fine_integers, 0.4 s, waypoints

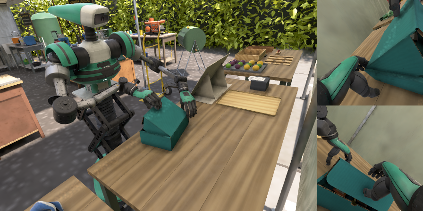R 430 34 154, 47 8 -88, 86 18 47, 45, tips 15 19 124, 21 78 126, 4 79 125, -13 82 122, -27 83 109. L 524 192 58, 14 -19 -97, -78 58 -23, 74, tips 15 -3 124, 21 -92 125, 4 -91 126, -13 -91 122, -28 -93 108. Base. Camera 1019 -613 618, -58 67 -46, 78 62 -9
42982,3351,15423,17567,21454,5307,4469,1479,1894,12395,2102,7798,12551,399,7927,12508,-1271,8163,12163,-2735,8348,10926,52394,19176,5834,-13714,27554,-3648,7363,1486,-253,12447,2070,-9152,12522,393,-9080,12556,-1266,-9123,12168,-2791,-9303,10785,0,0,0

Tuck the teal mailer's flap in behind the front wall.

43035,3362,13495,16007,19569,8073,3986,1560,2143,12417,2104,7665,12568,398,7679,12510,-1271,7779,12161,-2734,8076,10922,52402,19151,5808,-13678,27570,-3652,7266,1494,-260,12449,2170,-8929,12527,396,-9100,12557,-1263,-9143,12167,-2790,-9320,10814,-2,-6,-2
